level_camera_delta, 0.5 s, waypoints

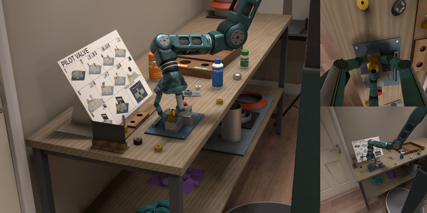R 19 721 1558, 0 100 0, -47 0 88, 37, tips 0 -27 152, 23 13 152, -22 13 152. Base. Camera 1636, -1 40 91, 100 3 0

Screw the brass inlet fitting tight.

R500499500500449500491t500505500i496497500m502499500 B500500500
